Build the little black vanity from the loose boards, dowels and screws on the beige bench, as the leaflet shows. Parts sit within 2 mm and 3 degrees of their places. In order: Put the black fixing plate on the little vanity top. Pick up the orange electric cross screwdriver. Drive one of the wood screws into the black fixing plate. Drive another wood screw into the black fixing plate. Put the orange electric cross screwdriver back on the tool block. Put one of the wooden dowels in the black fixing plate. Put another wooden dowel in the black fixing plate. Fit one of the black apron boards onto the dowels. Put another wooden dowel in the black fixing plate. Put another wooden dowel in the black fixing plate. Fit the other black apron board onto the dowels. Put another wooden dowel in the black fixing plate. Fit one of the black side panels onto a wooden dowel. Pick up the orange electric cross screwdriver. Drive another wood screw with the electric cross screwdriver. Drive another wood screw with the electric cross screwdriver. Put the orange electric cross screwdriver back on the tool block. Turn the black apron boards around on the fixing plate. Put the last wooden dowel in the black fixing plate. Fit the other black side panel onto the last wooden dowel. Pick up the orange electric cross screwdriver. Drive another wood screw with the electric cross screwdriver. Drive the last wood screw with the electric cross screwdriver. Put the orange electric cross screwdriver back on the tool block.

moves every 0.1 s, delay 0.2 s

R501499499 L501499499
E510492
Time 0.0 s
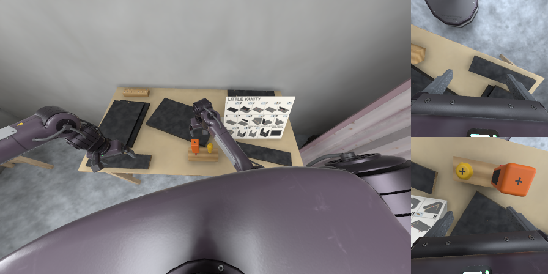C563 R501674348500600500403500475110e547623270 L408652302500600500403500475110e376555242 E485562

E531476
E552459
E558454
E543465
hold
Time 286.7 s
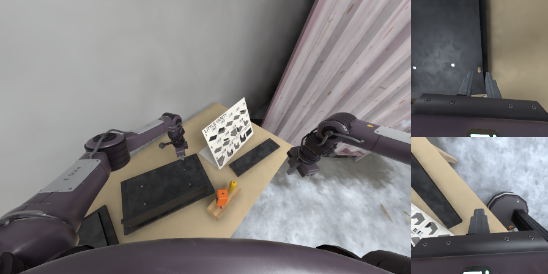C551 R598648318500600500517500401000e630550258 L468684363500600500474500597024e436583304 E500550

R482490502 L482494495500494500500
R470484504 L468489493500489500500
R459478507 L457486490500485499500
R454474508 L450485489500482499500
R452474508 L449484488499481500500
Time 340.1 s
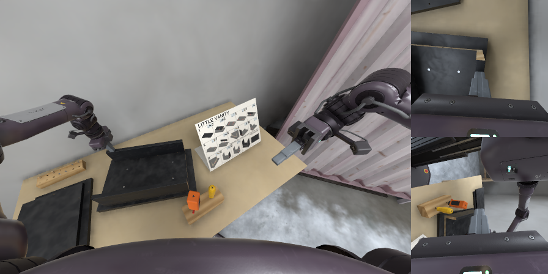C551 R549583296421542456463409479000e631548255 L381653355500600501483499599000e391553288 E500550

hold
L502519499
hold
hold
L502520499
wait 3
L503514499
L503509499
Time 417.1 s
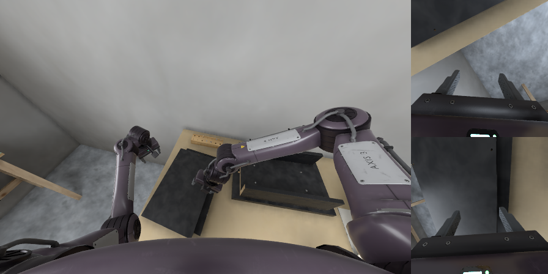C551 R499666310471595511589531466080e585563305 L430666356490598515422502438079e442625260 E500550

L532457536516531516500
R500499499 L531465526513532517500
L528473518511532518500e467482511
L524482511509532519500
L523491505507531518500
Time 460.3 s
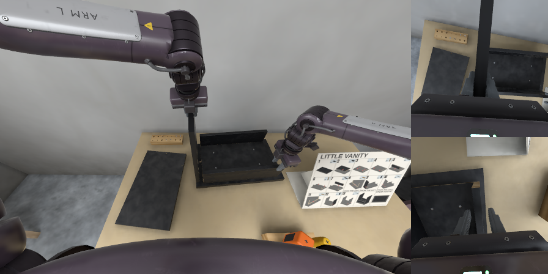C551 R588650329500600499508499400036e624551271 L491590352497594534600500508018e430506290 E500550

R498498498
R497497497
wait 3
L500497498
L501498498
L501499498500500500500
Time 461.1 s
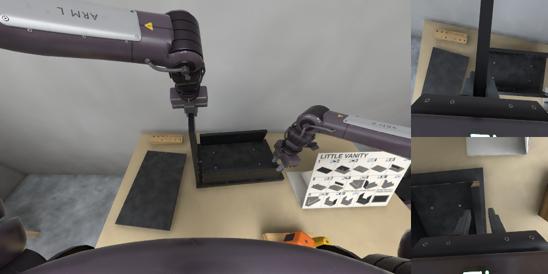C551 R588650328500600499509499400036e624551271 L491591352497594534600500508018e430506290 E500550

L501499498
L501499497
L501499497500500500500
hold
L499496498
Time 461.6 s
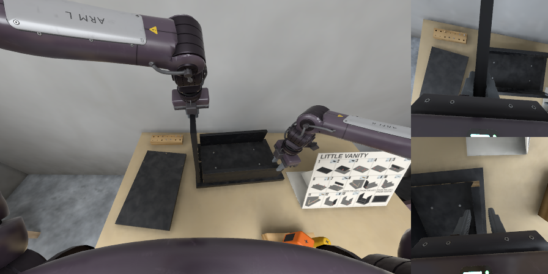C551 R588650328500600499509499400036e624551271 L492592352497594534600500508018e431507291 E500550

hold
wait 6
L498496497
hold
L499497497
L499498497
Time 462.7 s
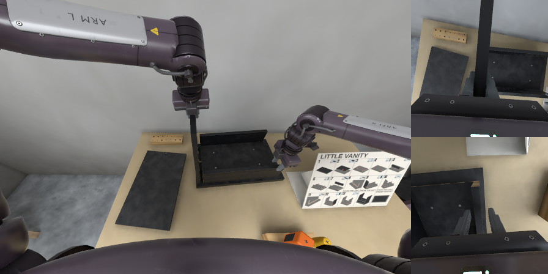C551 R588650328500600499509499400036e624551271 L492593352497594533600500508018e431507292 E500550

L499499497
L499499497e504500502
L499499497e504500502
L499502498500500500510e504501502
L499502498500500500509
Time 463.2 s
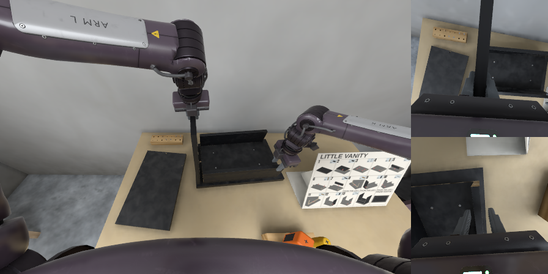C551 R588650328500600499509499400036e624551271 L492594351497594533600500508018e432508292 E500550

hold
hold
hold
hold
hold
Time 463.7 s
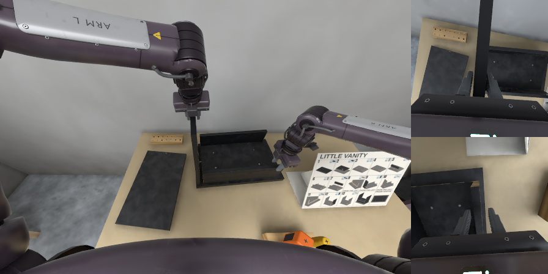C551 R588650328500600499509499400036e624551272 L492594352497594533600500508027e432507292 E500550

R499499499
hold
hold
hold
hold
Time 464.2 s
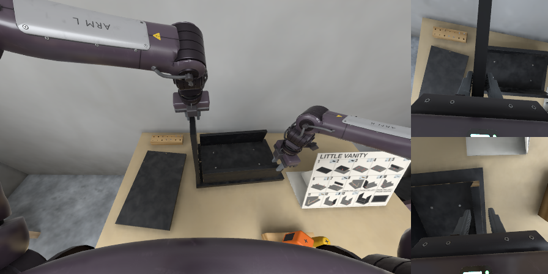C551 R588650329500600499509499400036e624551272 L492595352497594533600500508027e432507292 E500550

L499500499500500500517
hold
hold
hold
hold
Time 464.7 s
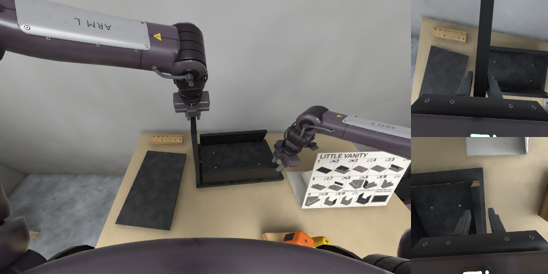C551 R588650329500600499509499400036e624551272 L492595352497594533600500508027e432508293 E500550

hold
hold
hold
hold
hold
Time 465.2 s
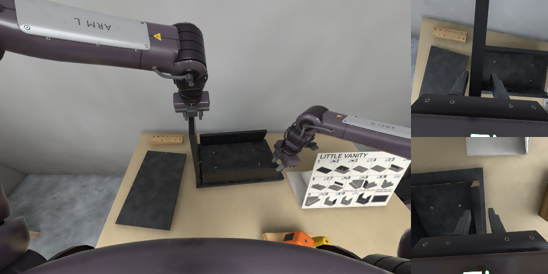C551 R588650329500600499509499400036e624551272 L492595352497594533600500508044e432508293 E500550

hold
hold
L499499498500500500460
L499499498500500500460
L499499499500500500460
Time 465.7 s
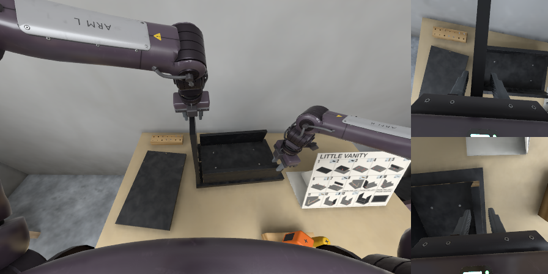C551 R588650329500600499509499400036e624551272 L492595352497594533600500508044e432508293 E500550

L498499499501500499460
hold
L499499498500500500500
hold
hold
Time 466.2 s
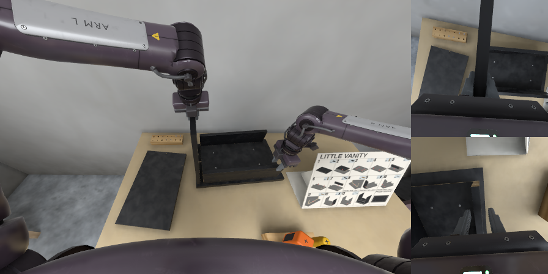C551 R588650328500600499509499400036e624551272 L492595352497594533600500508018e432507292 E500550

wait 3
L499497498
L499496498
L499495498
L499493498
L499492499
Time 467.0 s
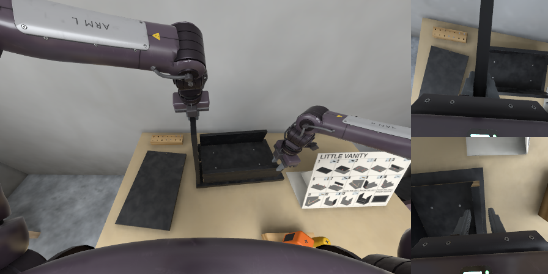C551 R588650328500600499509499400036e624551271 L492595351497594533600500508018e432507292 E500550

hold
hold
L499496498
L499497498
L499499498
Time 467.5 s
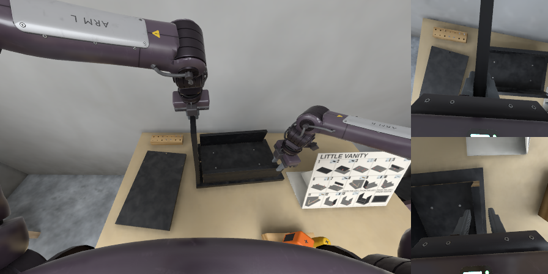C551 R588650328500600499509499400036e624551271 L492594352497594533600500508018e432507292 E500550

L499500498
L499500498
hold
L499500498500500500510
L499500498500500500509
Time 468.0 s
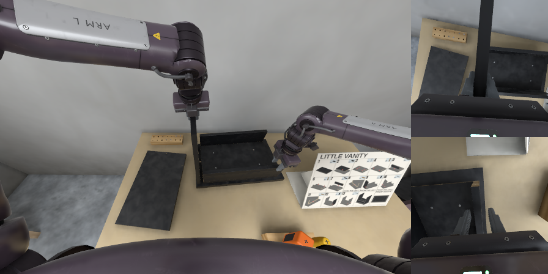C551 R588650328500600499509499400036e624551271 L492595352497594533600500508018e432508292 E500550

hold
hold
hold
hold
hold
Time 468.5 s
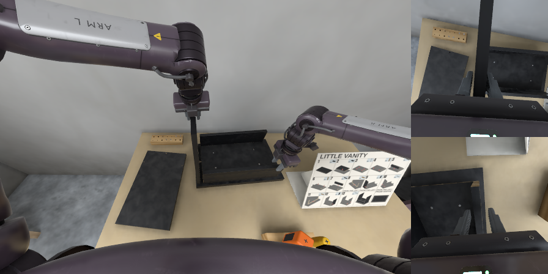C551 R588650328500600499509499400036e624551272 L492595352497594533600500508027e432508293 E500550

hold
hold
hold
hold
hold
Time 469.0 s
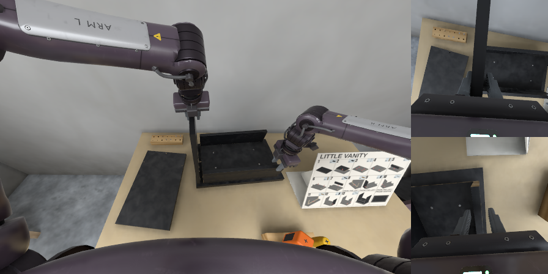C551 R588650329500600499509499400036e624551272 L492595352497594533600500508027e432508293 E500550

L498499499500500500517
hold
hold
hold
hold
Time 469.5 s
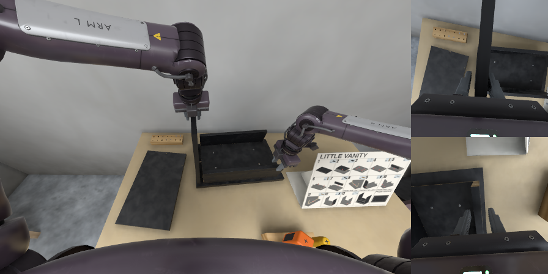C551 R588650329500600499509499400036e624551272 L492595352497594533600500508039e432508293 E500550

hold
hold
hold
hold
hold
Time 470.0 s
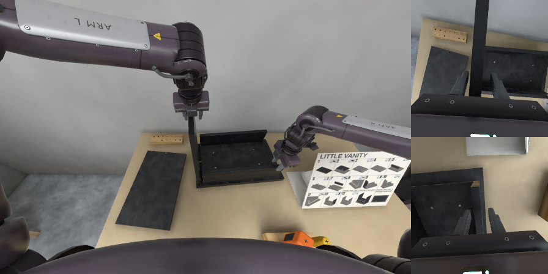C551 R588650329500600499509499400036e624551272 L492595352497594533600500508044e432508293 E500550

hold
hold
hold
hold
hold
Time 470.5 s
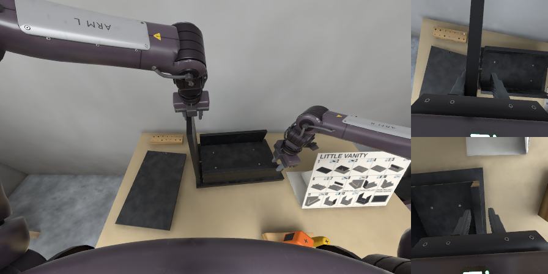C551 R588650329500600499509499400036e624551272 L492595352497594533600500508044e432508293 E500550

hold
hold
hold
hold
hold
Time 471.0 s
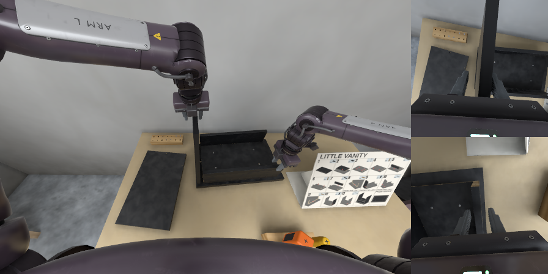C551 R588650329500600499509499400036e624551272 L492595352497594533600500508044e432508293 E500550

hold
L499499498500500500483
hold
hold
L499500499
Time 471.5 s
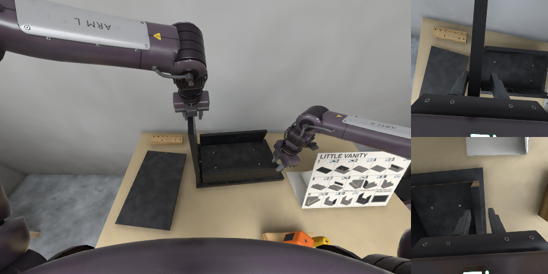C551 R588650329500600499509499400036e624551272 L492595352497594533600501508044e432508293 E500550

hold
hold
hold
hold
hold
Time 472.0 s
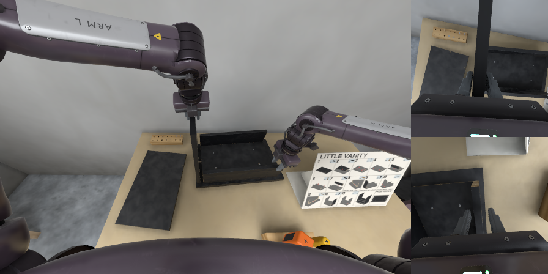C551 R588650329500600499509499400036e624551272 L492595352497594533600501508027e432508293 E500550

hold
hold
hold
hold
hold
